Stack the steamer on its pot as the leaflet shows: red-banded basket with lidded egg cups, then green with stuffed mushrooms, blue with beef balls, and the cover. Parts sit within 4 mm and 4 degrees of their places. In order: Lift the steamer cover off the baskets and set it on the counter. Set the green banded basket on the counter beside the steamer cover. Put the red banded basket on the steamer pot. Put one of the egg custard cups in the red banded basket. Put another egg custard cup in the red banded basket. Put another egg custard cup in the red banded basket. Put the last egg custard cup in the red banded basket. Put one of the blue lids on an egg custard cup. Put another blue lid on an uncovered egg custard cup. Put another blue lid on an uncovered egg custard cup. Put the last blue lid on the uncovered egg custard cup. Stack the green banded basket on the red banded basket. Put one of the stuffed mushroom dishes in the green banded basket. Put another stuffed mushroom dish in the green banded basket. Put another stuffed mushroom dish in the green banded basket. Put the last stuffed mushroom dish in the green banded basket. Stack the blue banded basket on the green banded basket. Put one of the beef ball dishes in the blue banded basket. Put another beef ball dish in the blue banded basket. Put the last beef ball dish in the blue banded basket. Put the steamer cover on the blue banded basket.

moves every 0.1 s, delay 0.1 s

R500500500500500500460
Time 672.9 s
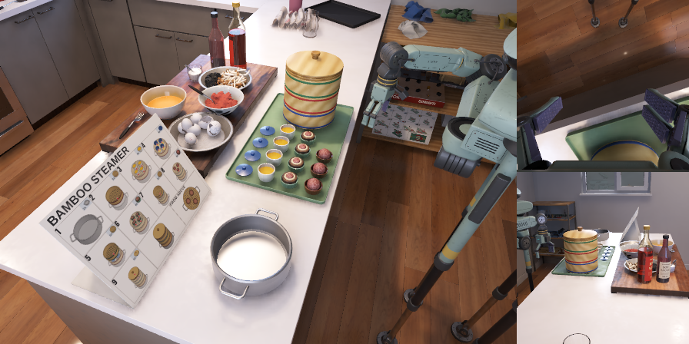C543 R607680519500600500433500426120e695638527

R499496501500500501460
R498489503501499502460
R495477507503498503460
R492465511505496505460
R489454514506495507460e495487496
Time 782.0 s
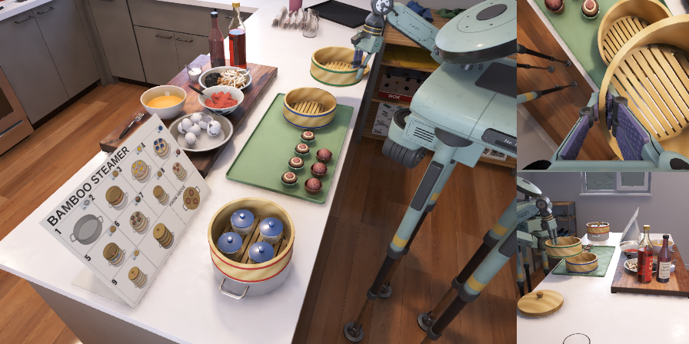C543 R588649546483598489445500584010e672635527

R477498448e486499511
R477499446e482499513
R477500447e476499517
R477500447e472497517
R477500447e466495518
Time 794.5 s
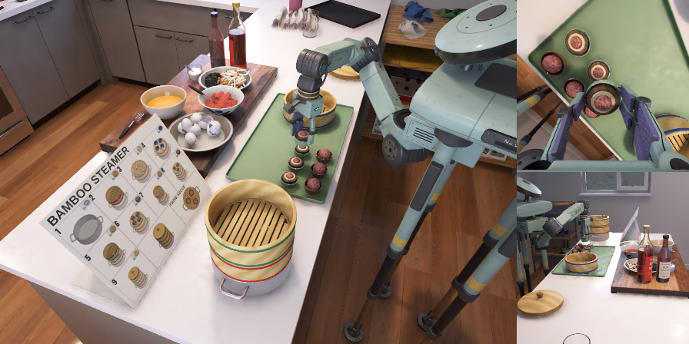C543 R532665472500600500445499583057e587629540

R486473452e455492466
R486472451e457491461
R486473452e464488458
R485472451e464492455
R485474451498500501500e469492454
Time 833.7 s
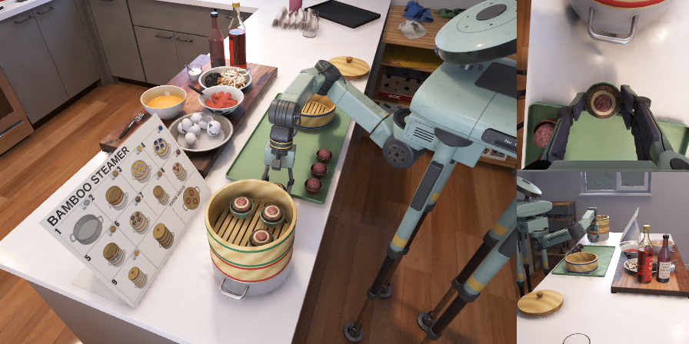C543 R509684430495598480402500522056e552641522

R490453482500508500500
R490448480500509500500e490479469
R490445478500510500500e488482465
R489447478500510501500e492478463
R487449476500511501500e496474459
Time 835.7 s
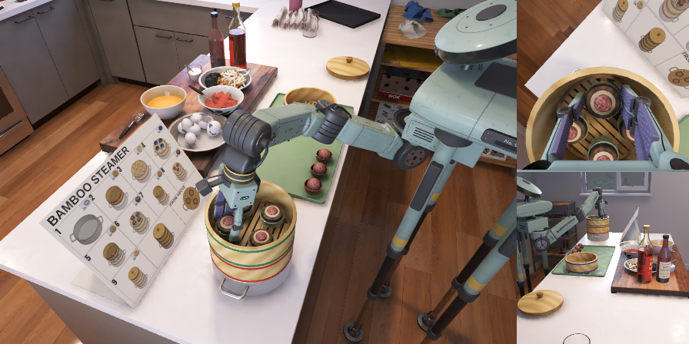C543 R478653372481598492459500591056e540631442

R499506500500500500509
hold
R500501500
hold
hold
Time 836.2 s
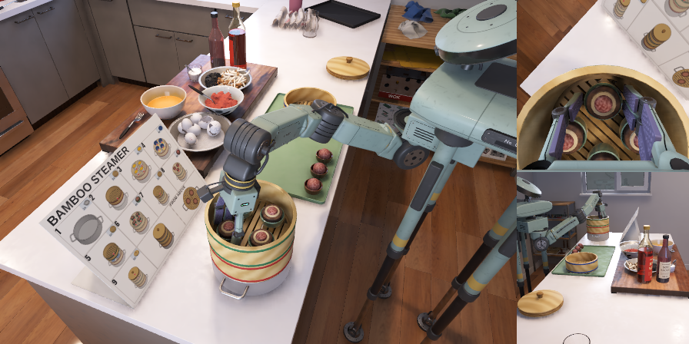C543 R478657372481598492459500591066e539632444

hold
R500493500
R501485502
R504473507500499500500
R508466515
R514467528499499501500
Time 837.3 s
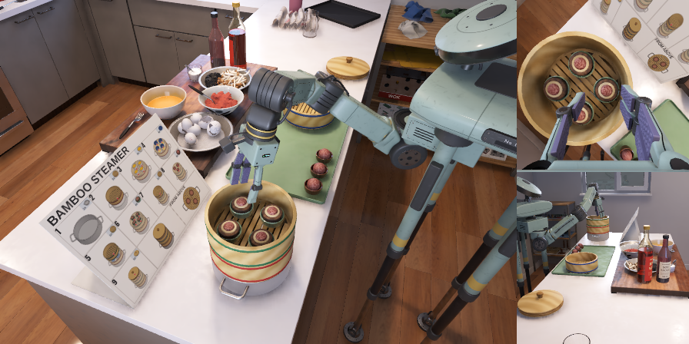C543 R489640392478597489456500590055e541623469

R527506552499497500500
R526509551499497500500
R526511550500498500500
R526512551500498500500
R527513551499498500500e518520553
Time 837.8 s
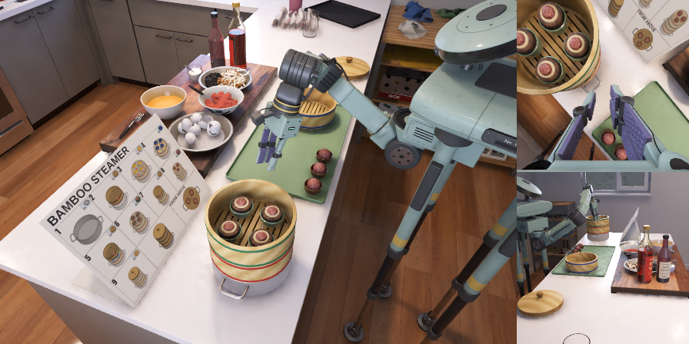C543 R503643418475596487452500588024e548625501

R526513551499497500500
R526513551500497500500
R527513551500497500500
R527513551499498501500e536521546
R526513551499498501500e543520545
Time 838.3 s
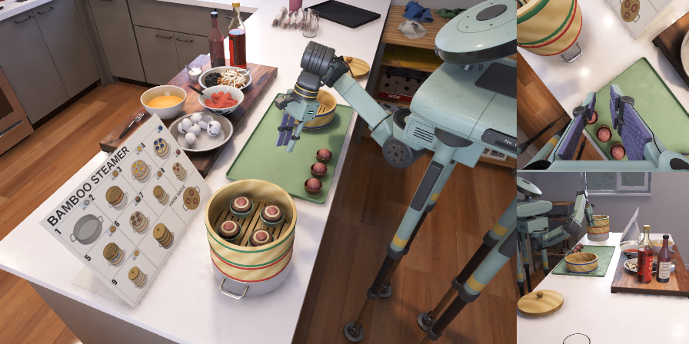C543 R517649444474595484448500586024e560636527

R526512550499498500500e551515541
R526512550499497500500e557515538
R527512551499497501500e564514534
R527512551e567515529
R526512550500498500500e573510522
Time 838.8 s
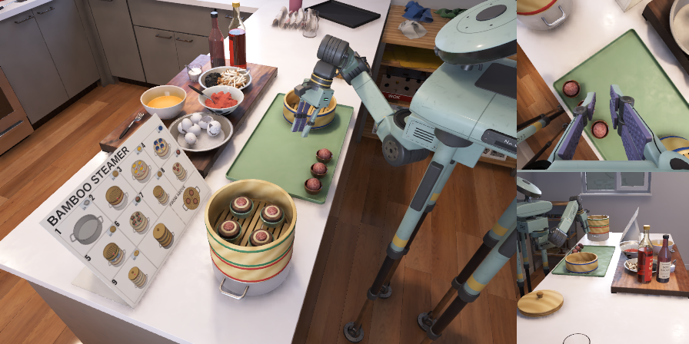C543 R531656469471594481445500583024e587645548

R526512550499497501500e570516516
R526512550499497501500e566521511
R526513551499498501500e563524506
R526513550500498500500e563517499
R526512549500498501500e561516494
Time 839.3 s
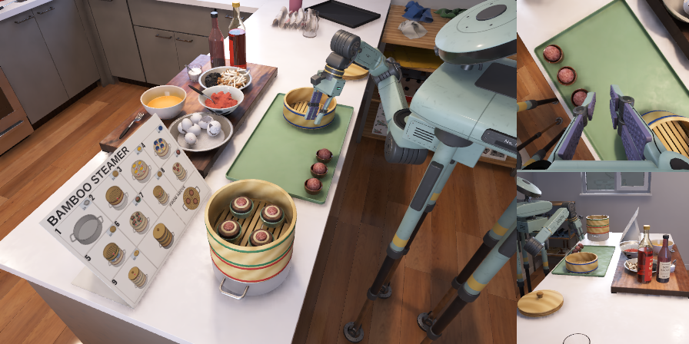C543 R545662495470593478441500581024e623655555

R526512550499498501500e559516490
R526512549499498501500e552511486
R525511547499498500500e548506484
R522509541500498501500e538502484
R515507529e523504490
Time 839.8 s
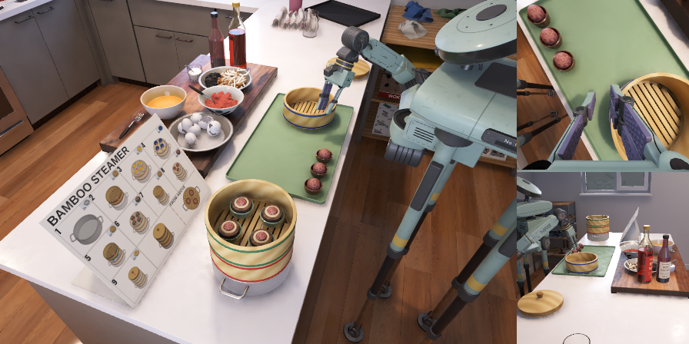C543 R559668520469592475438501579024e652662549

R508504516500499500500e509504496
R503502508e505497497
R502501504e506493496
R501500502e507490495
R500500501e507490495
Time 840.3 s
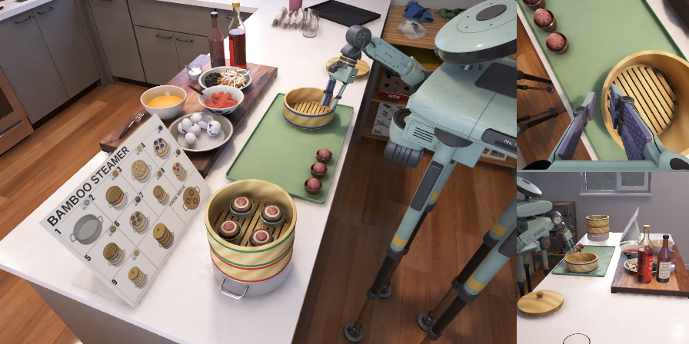C543 R564670529469591474437501577024e659663545

hold
hold
hold
R500507500
R500515500
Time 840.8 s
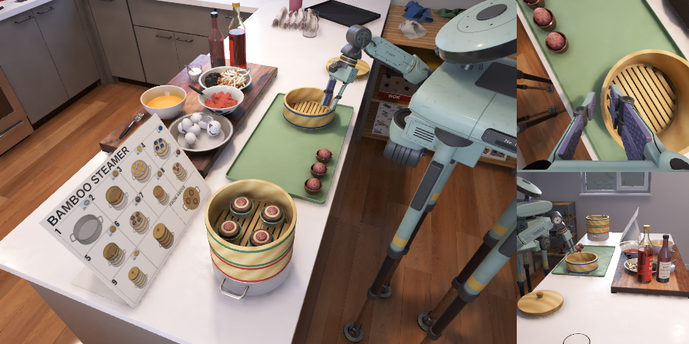C543 R564670529469591474437500577024e661660544

R500524500
R500530500
R501528500
R501520501501500500476
R500510501
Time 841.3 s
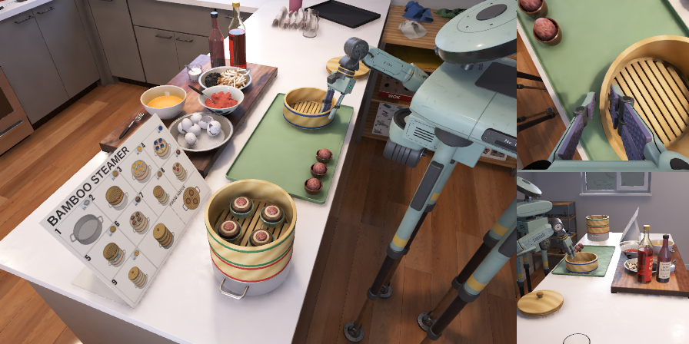C543 R564682529469591474437501577024e663668544

R500504500500500500500
hold
hold
hold
hold
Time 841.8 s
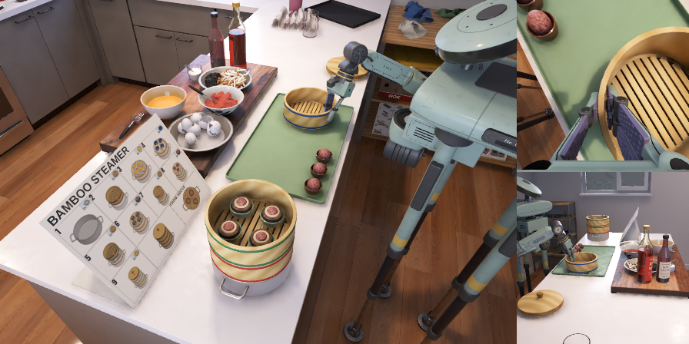C543 R564685529469591474437500577011e663670543

R500495500
R500490500
R500486500
R500486500
R500491500
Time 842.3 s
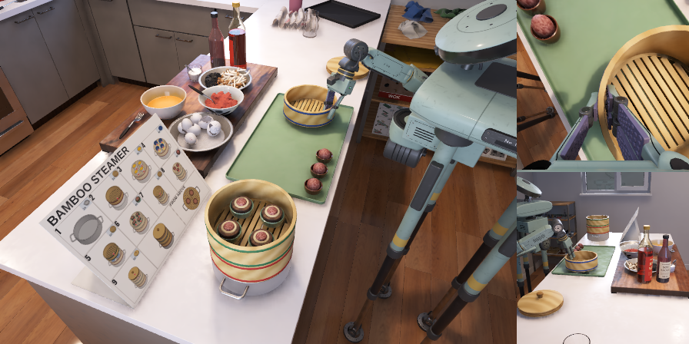C543 R564682529469591474437501577011e663668544

R500496500
hold
hold
R498498495501500501500
R496495487
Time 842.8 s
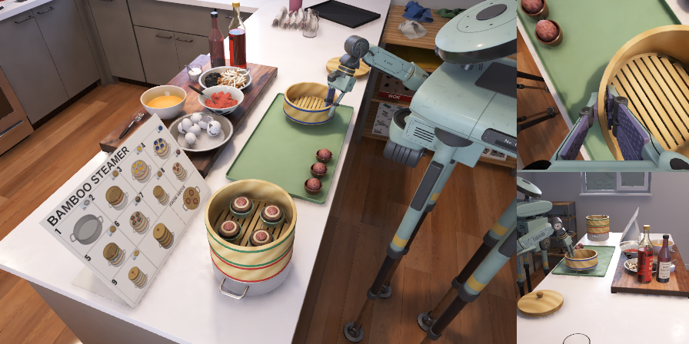C543 R564679529469591474437501577011e662666544

R492490475
R489485464
R486483456
R485481451
R484480449e477466502
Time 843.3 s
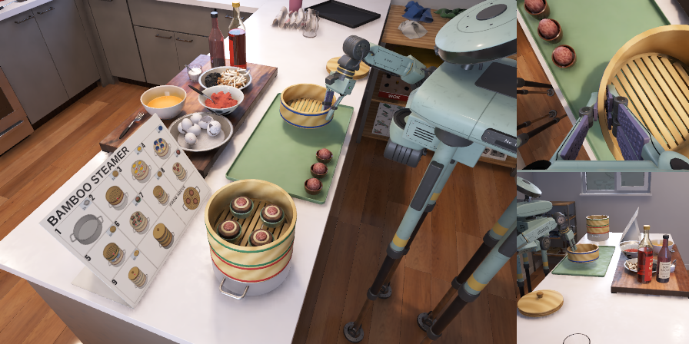C543 R558673513469592475437500578011e658658545

R484480450e475464500
R483480449e472463499
R483480449499500501500e470463497
R484480450e462470499
R484479449e447481504
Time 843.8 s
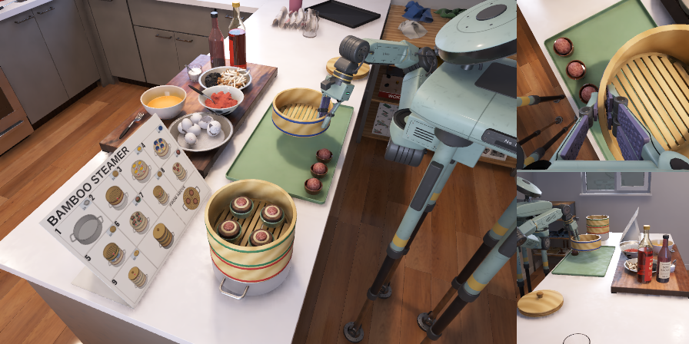C543 R550663487469592475437500578010e644639546

R484480449e434489506
R483481449e427492502
R483480449e425491495
R484480449e425491488
R484480450e427491481
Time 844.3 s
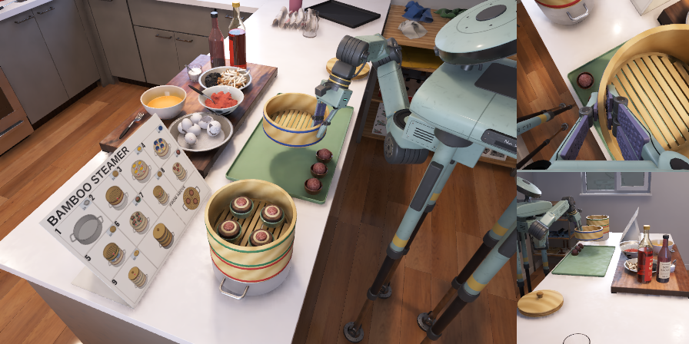C543 R542654463469592475437500578010e611631546

R484480450e428492473
R484481449e430494466
R484481450e435496461
R484481449e437498455
R484480449e441501450
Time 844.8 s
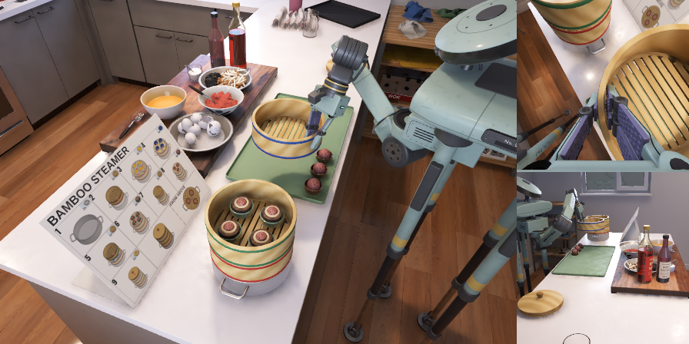C543 R532643435469592474437501578010e574627532

R484481449e454496449
R484482448499500500500e463493447
R484484449e472492448
R484486447e474496445
R484489447e478498445
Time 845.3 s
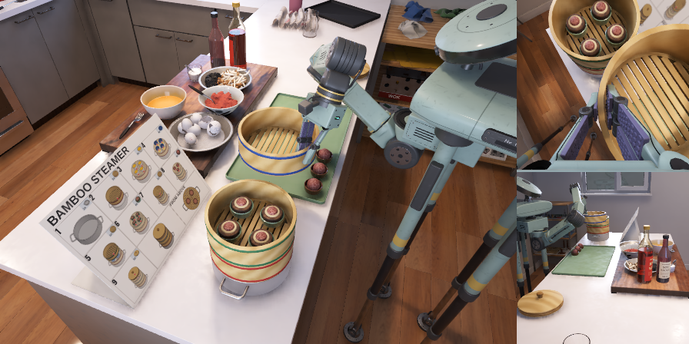C543 R523634409470592474437502578010e550625505

R484492447e484497447
R483494447e485501445
R482497446e490502445
R483500447e496499449
R483500448e502497450
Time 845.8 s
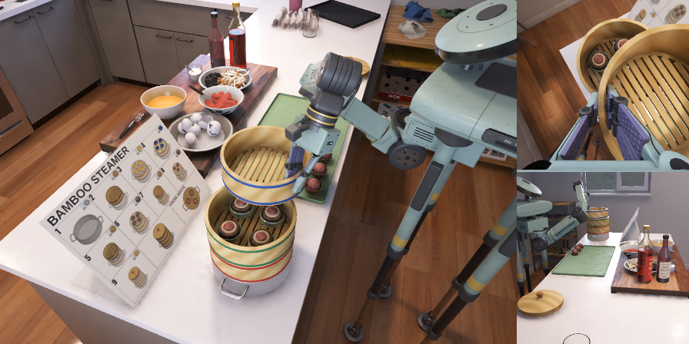C543 R514631381471592474437502578010e540624475

R484499451e504499452
R486499457e502506453
R489499468e502507464
R493500481
R496499492
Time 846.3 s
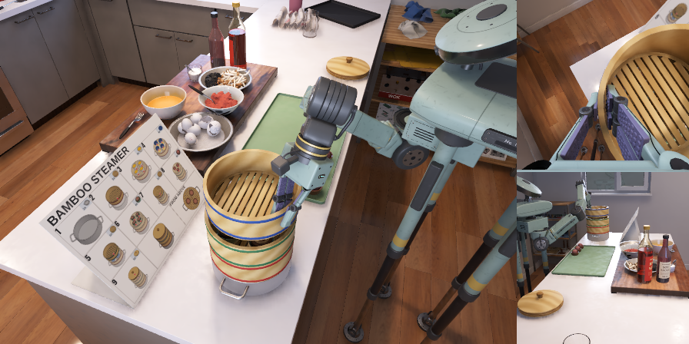C543 R507631359470592474437502578010e541625450

R498499497
hold
hold
hold
R500502501500500500500
R500506501
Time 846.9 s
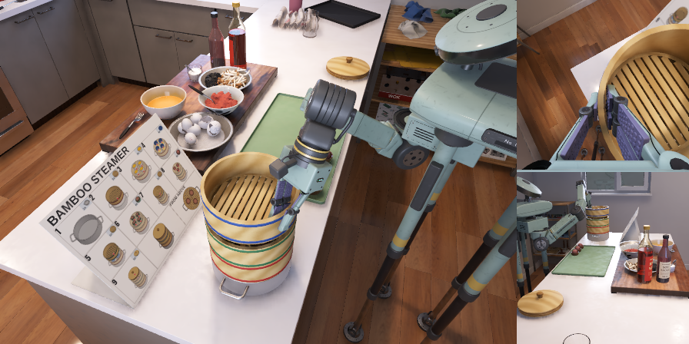C543 R506631358470591473437502578010e542625448

R500509501500500499500
R500509501
R500508500500500500500
R500506500500500500513
R500504500
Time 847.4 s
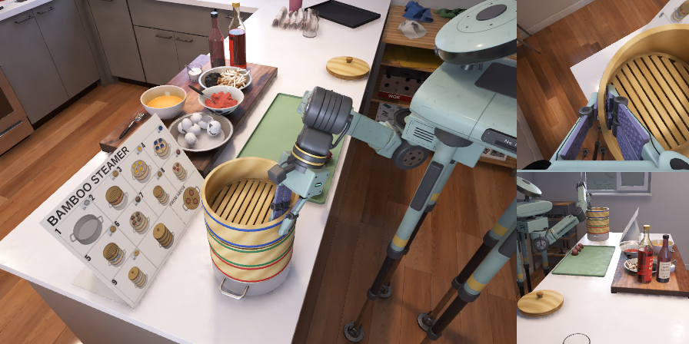C543 R506635358471592472437503578010e540628450

hold
R500500500
hold
hold
hold
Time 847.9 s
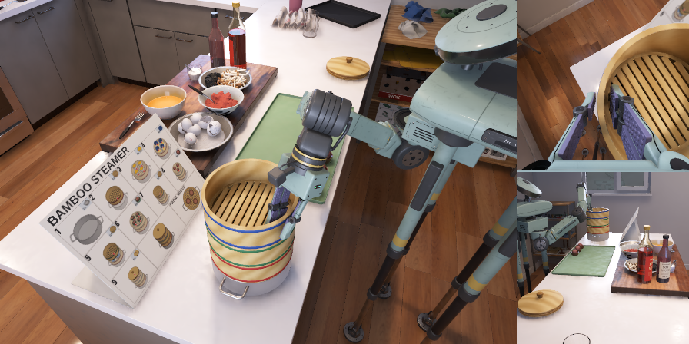C543 R506636358471592473437503578024e539628450

R500494500
R500485501
R502472505500501500500
R505463511
R509461523500502500500
R513468534501503499540e504490515
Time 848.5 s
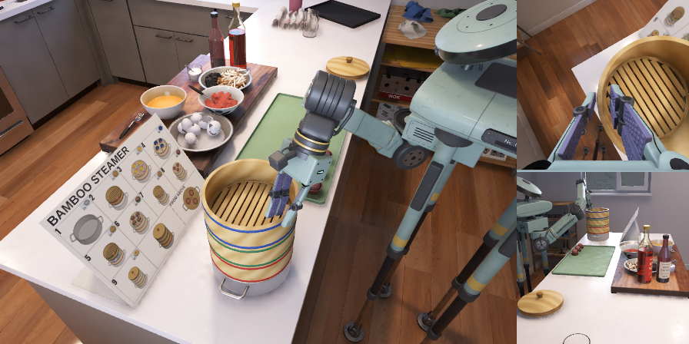C543 R507626360471592473438503578024e543623448

R516480545500504499540e495499530
R518494550500504499540e490505543
R518508552502504498540e490508547
R519516552504505497535e491510545
R519525548504504497500
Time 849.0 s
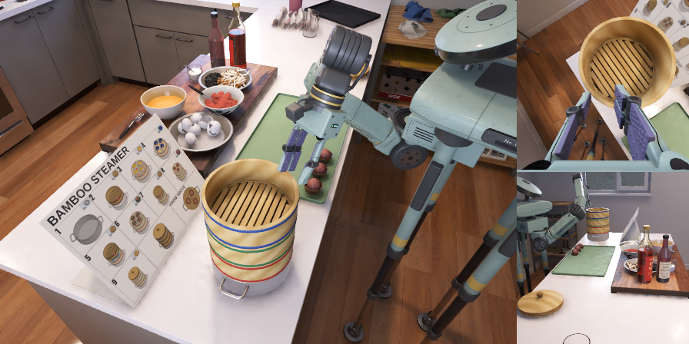C543 R516618382470592475443504582043e542621465

R518530546504504498500
R516535543503504498500e502512551
R515539540502504497500e504513551
R514541539502503497500e508512551
R514541538502503497500e511513550
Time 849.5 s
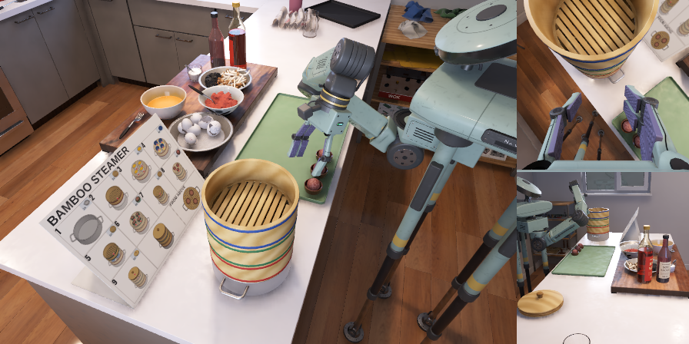C543 R525633405471594481449501586070e541629490

R515542539502503497500
R515540538502503498500e515517545
R514540538502503498500e521514546
R515541538502503498500
R515541538501503497500e524519543
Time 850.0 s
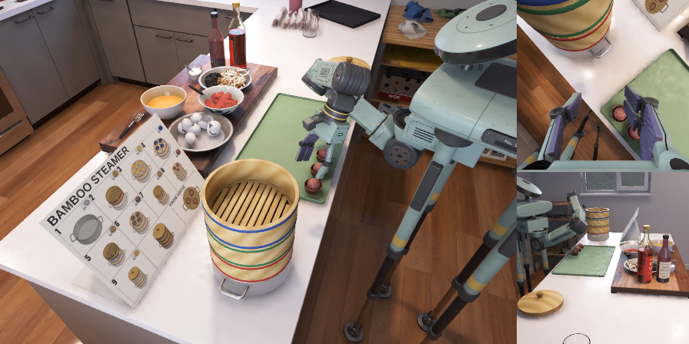C543 R532654424472595485454500589070e549636514

R513541536501503498500e529516541
R512540531501503498500e525518534
R510536525501502498500
R506528516
R502516507
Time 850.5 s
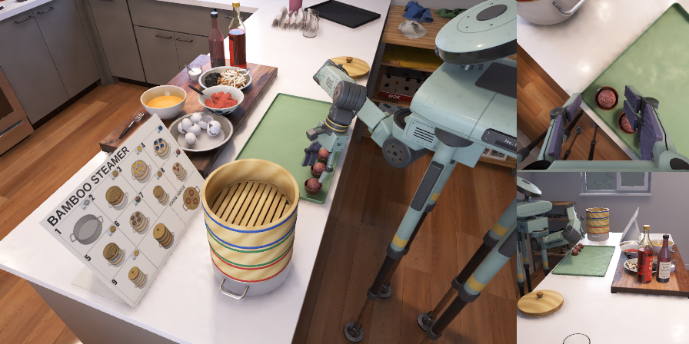C543 R539675441474596488458500591070e561647533

R501508502
R501505501
hold
R500501500
hold
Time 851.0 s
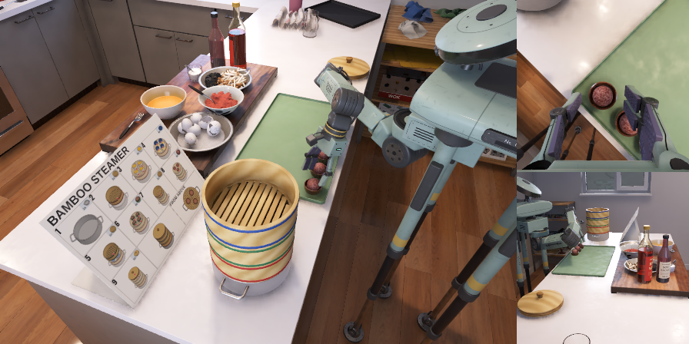C543 R540680443475596488458500591070e563650536

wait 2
R500505500
R500511500
R500519500
R500523500
R500521500
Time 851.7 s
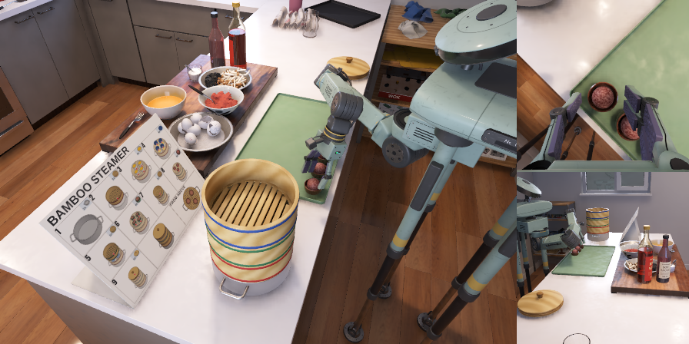C543 R540684443475596488459500591070e563652536

R500515500500500500480
R500508500
R500503500
R500501500
hold
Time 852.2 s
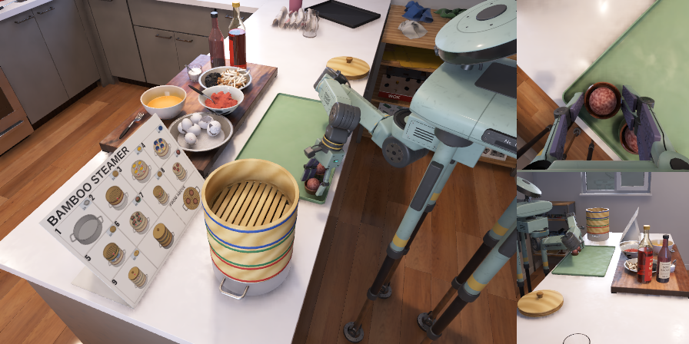C543 R540691443475596488459500591059e563655537

hold
R500500500
R500495500
R500488500
R500484500e499493497
